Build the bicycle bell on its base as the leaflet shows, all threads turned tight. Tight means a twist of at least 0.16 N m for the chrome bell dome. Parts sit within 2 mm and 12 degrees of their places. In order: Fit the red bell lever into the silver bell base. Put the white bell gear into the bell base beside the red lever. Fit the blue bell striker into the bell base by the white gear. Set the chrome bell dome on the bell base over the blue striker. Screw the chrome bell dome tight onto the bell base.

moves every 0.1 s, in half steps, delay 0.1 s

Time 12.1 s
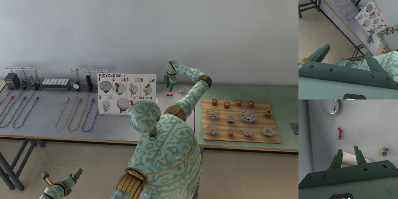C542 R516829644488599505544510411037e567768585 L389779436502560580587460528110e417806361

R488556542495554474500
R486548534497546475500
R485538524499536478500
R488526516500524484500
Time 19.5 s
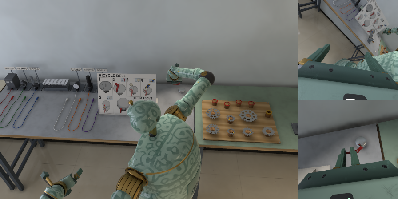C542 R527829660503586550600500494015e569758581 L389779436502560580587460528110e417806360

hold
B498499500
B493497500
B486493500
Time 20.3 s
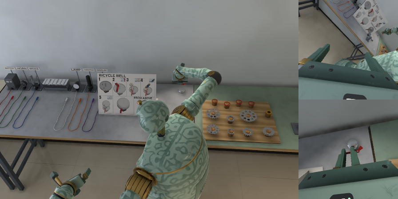C542 R537829660503586550600500494015e580758580 L399779436502560580587460528110e427806360

B457479500
B454477500
B452476500
B451476501
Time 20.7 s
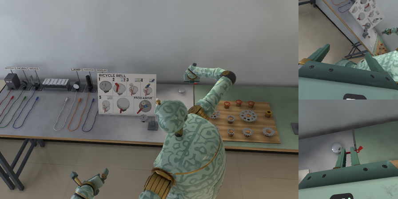C542 R561829659503586550600500494015e600758580 L423779434502560580587460528110e447806359

B452476501
B453477500
B455478500
B458480500
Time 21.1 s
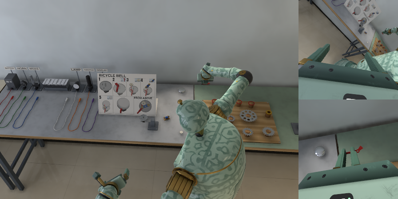C542 R584829658503586550600500494015e624758579 L447779433502560580587460528110e471806358

B463482500
B468484500
B474487500
B481491500
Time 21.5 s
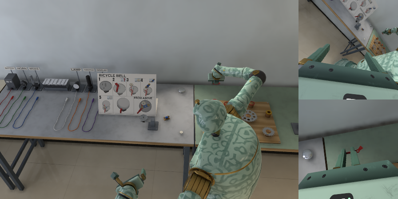C542 R602829657503586550600500494015e643758578 L464779433501560580587460528110e490806357

B488494500
hold
hold
hold
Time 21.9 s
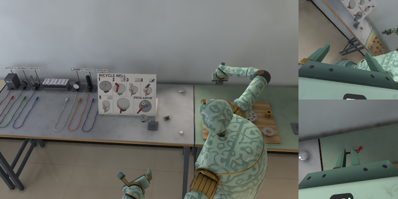C542 R607829657503586550600500494015e649758578 L469779432501560580587460528110e497806357

hold
hold
hold
hold
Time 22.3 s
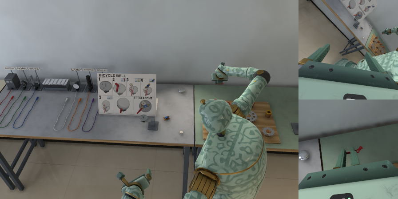C542 R606829657503586550600500494015e649758578 L469779432502560580587460528110e496806357

R482498491500498500500
R460496481500494500500
R429494466499490502500
R404492453498486503500
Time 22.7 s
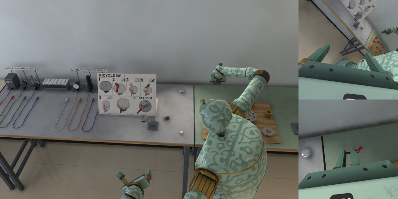C542 R600829654502586550600500497015e648758578 L469779432502560580587460528110e496806357

R394490447498486503500
R393488444498484503500
R393486444498482503500
R392486443498482503500
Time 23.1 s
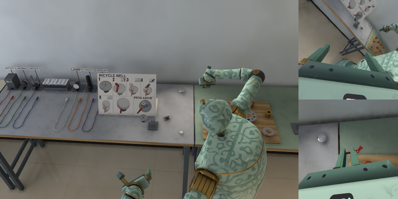C542 R580827644495587549600502507015e644761583 L469779432502560580587460528110e496806357

R393486444499484502500
R394486443497484501500
R394486443498482503500
R395486441498482503500
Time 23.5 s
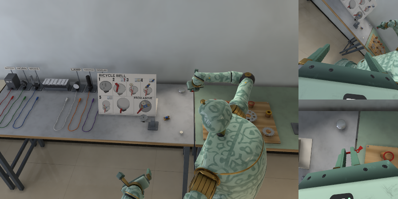C542 R556823631488588546598503520015e633771591 L469779432502560580587460528110e496806357

R395484441499482502500e408572528
R394484440500482500500e402558522
R393486437499482502500e401530517
R395488438499482502500e399506511
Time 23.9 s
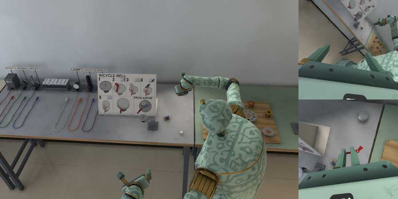C542 R530820616480588543593504536015e614787597 L469779432502560580587460528110e496806357

R395486438502482501500e404486507
R396488436502480501500e407472502
R396490436501480503500e409464496
R398494438501482503500e408460489
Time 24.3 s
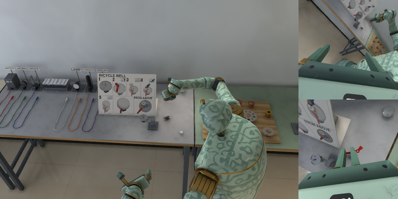C542 R506817603474587541587504549015e592784599 L469779432502560580587460528110e497806357

R399496436502482501500e407458480
R397500435502482501500e409460473
R397506435500482500500e405470463
R400514434500482500500e411488458
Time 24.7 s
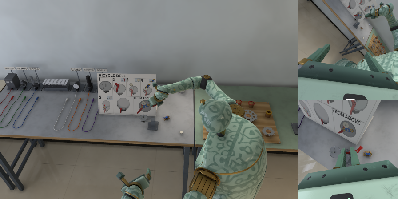C542 R483816589469587539580502560015e571775594 L469779432502560580587460528110e496806357

R403526436502482501500e413496451
R408534439502484501500e422504448
R426540448502488501500
R445542459502492501500
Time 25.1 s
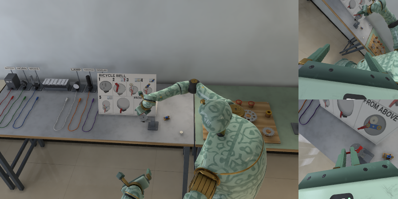C542 R462822575465586537572500569015e551773583 L469779432502560580587460528110e496806357

R466536475
R482526487499498502500
R494514494e493504496
hold
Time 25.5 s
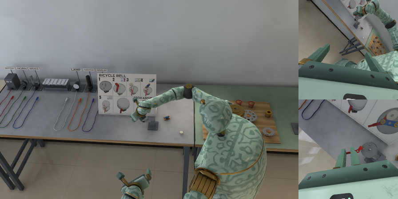C542 R455828571463586537570500571015e543777576 L469779432502560580587460528110e497806357

R500500500
hold
R502502501500498500500
R509502508
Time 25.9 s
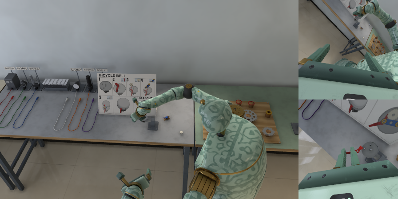C542 R455828570463586536570500571015e543777576 L469779432502560580587460528110e496806357

R516502517500496500500
R520506521
R520510521500496500500
R512510514
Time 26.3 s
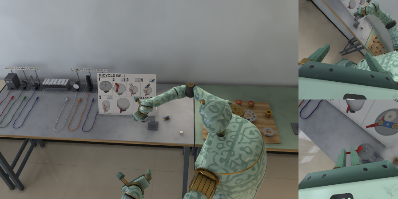C542 R458829573462586535568500573015e546777579 L469779432502560580587460528110e496806357

R505510508
R502510501
R502510501
hold
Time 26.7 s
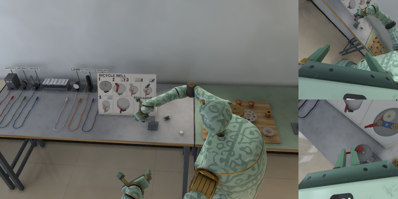C542 R459832576462585535567500574015e548779581 L469779432502560580587460528110e496806357

hold
R500500500
hold
R500500500
R500502500
R500506500500500500510
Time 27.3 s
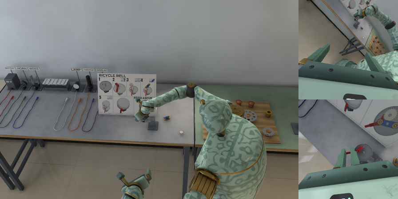C542 R459833576462586535568500574015e548779581 L469779432502560580587460528110e496806357

R500504500500500500506
hold
hold
hold
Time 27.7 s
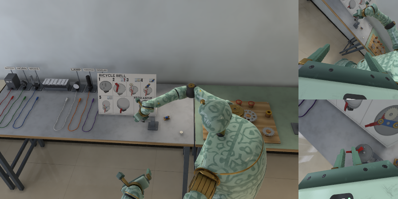C542 R459834576462586535568500574021e548780581 L469779432502560580587460528110e496806357

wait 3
R503498499
R503496499
R500492500
R500484500
R503474499
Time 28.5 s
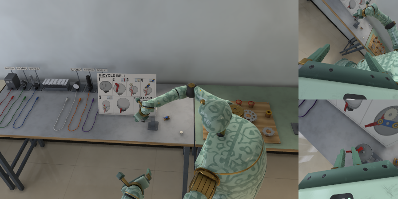C542 R459833576462586535568500574021e548779581 L469779432502560580587460528110e496806357

R511462497500502500500
R522454495497506501523
R555460487495514501500
R590474480492524502500
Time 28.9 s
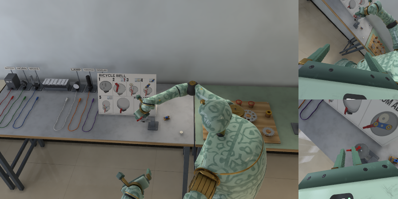C542 R462825575462586535569501572029e550775582 L469779432502560580587460528110e496806357

R609496475490528501500
R616516475491530499500
R618532476494532499500
R615540476494532499500e544500520
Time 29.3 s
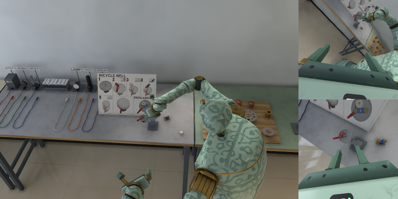C542 R484824570468587536582506557044e561773590 L469779432502559580587460528110e496806357

R613548475495532497500e536496515
R612552477496530495500e527498509
R610558478499530495500e520496510
R604558479500530493500e506500501
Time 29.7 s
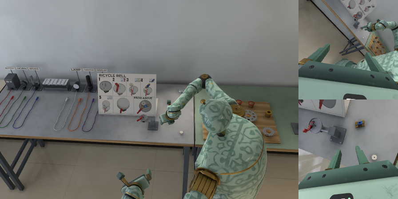C542 R506832565477589540592507539044e570773594 L469779432502560580587460528110e497806357

R590552482501526491500e498502499
R575542485502520492500e492500498
R551530489501514494500e490502497
R530518493500508496500
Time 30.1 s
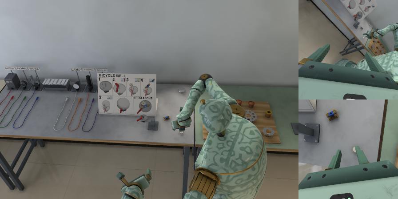C542 R528845561490589544598502518044e571773594 L469779432502560580587460528110e496806357

R514508497
R505502499
hold
hold
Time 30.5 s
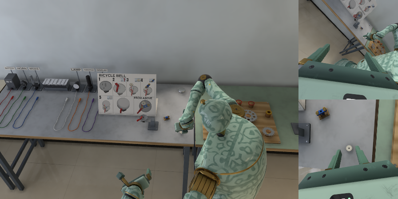C542 R532847560493589545599500515044e570773594 L469779432502560580587460528110e496806357

R500500500500502500489
R500502504
R500506507
R500508507
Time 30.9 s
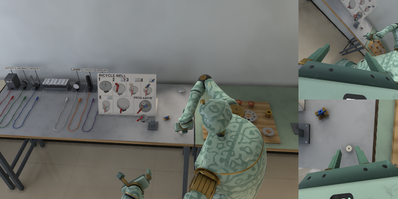C542 R532848561494589545599500514044e570774594 L469779432502560580587460528110e496806357

R500508507
R500508507
R501508505
R501510505
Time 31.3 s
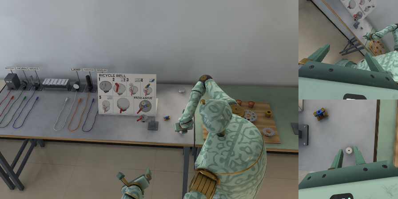C542 R532850562494589545599500514033e571775594 L469779432502560580587460528110e496806357

R500510504
R500510504
R501508503
R502506501
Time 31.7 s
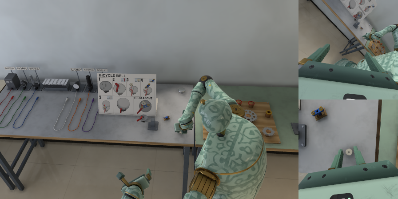C542 R532852563494589545599500514033e572776595 L469779432502560580587460528110e496806357

R500506500
R498508499
R498510499
R500510500
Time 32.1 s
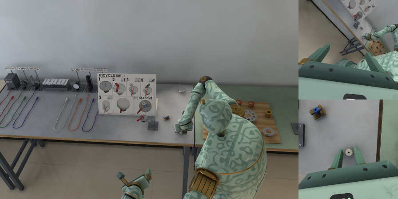C542 R532854563494589545599500514033e572777595 L469779432502560580587460528110e496806357

R500510500
R500500500
hold
hold
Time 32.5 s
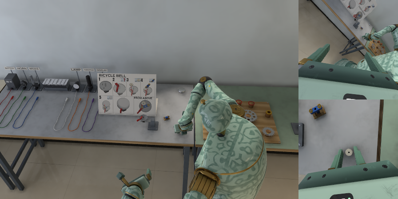C542 R532854563494589545599499514033e571778594 L469779432502560580587460528110e496806357

hold
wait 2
R502498501
R502496501500500500467
hold
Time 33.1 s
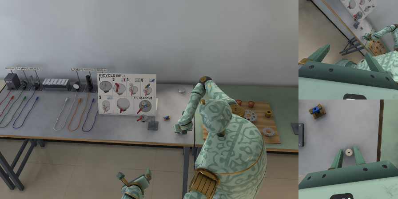C542 R532854563494589545599500514033e572778595 L469779432502560580587460528110e496806357

hold
hold
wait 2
R500486500
R495470501
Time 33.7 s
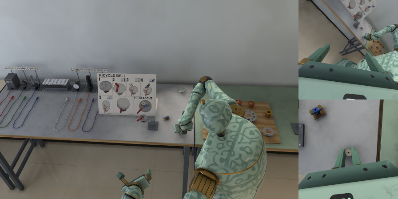C542 R532854563494589545599500514019e572777595 L469779432502560580587460528110e496806357

R471450506501498503500
R445436513501496503500
R424432517499496502500
R409434519500498504500
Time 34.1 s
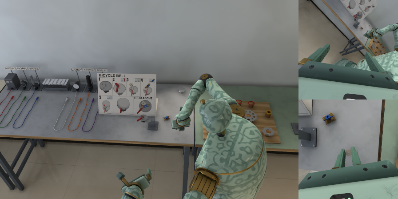C542 R527846564492589545599501515019e571771594 L469779432502560580587460528110e496806357

R400438521500498504500
R399442523500498504500
R398446522500498504500
R395454523501496503500
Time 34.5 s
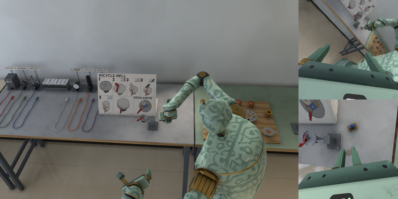C542 R504830569489589544598503517019e564765590 L469779432502560580587460528110e496806357

R392468523
R395482523501498498500
R412502521502498497500
R430518518502498497500
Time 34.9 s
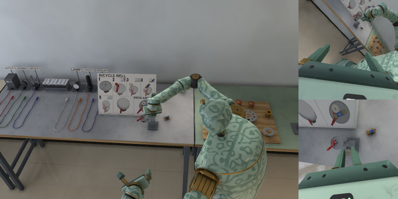C542 R480823574489589543598503519019e551763582 L469779432502560580587460528110e496806357

R457522513
R477518507503498499500
R491510504
hold
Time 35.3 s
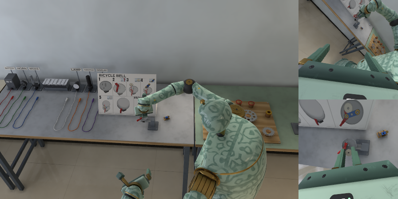C542 R470826577491589544598501519019e543766575 L469779432502560580587460528110e496806357

hold
hold
hold
R499502513
R498506527
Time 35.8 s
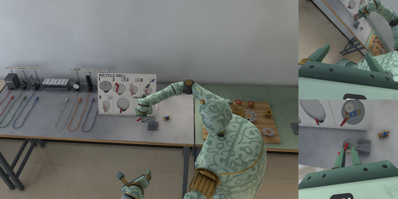C542 R469827577490589545598501520019e542767575 L469779432502560580587460528110e496806357

R496510537
R495512539500500500500
R496514526
R497516512
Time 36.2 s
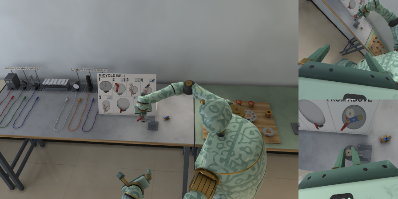C542 R468828584491589544598500520019e543769576 L469779432502560580587460528110e496806357

R500514504
R500512500
R501512498
R501510498
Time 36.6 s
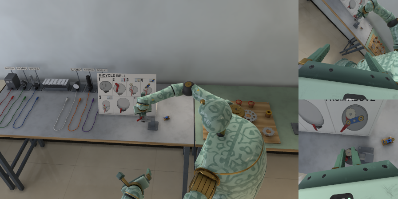C542 R467832587491589544598500520019e543771576 L469779432502560580587460528110e496806357

R503506499
hold
hold
hold
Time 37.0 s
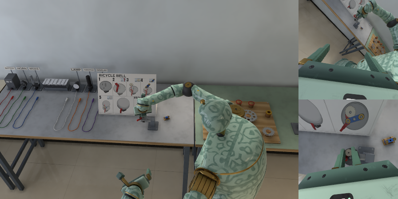C542 R468834586490589545598501520019e543772576 L469779432502560580587460528110e496806357

hold
hold
R503496499
hold
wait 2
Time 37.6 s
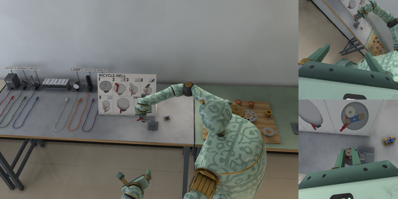C542 R468834586490589544598501520019e543772576 L469779432502560580587460528110e496806357

R503500499
R503500499500500500512
hold
hold
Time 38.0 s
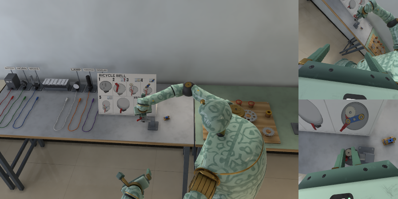C542 R468834586490589544598501520030e543772576 L469779432502560580587460528110e496806357

R500500500
hold
hold
hold
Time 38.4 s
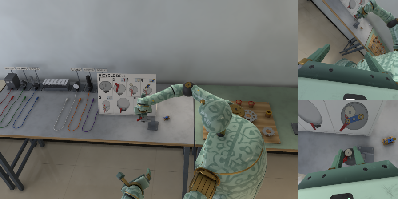C542 R468834586490589544598501520031e543772576 L469779432502560580587460528110e496806357

R501498498
hold
R500496500
R502492501
R502482501
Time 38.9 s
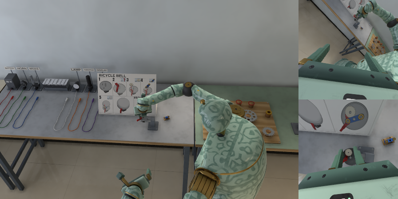C542 R468834586490589544598501520031e543772576 L469779432502560580587460528110e496806357

R502474501500498500500
R508464502498490499500
R519456507497480498500
R536460515493462496500
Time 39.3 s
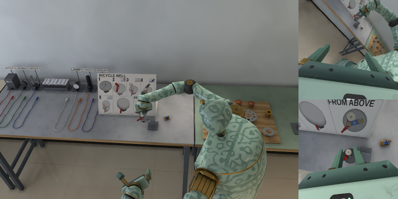C542 R468828587489589544597500523031e544769577 L469779432502560580587460528110e496806357

R549472520490446494509
R556486523490438494500
R556496523490436497500
R556506520494436499500
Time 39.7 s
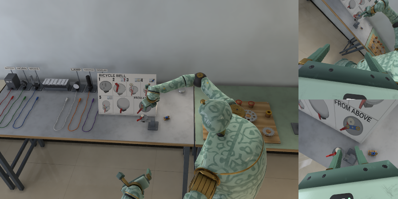C542 R480822591477593530578500562040e560765588 L469779432502559580587460528110e496806357

R558514517496436500500
R557520514496436502500
R557526514498436503500
R557534514500438504500
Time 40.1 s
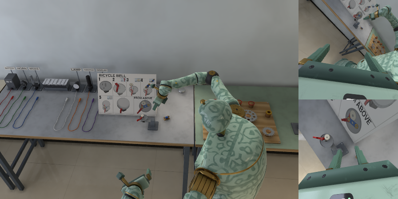C542 R492826594465593512539503592040e580769597 L469779432502559580587460528110e496806357

R557540511500438507500
R557546507501438510500
R556548504501440510500
R550546502502448508500
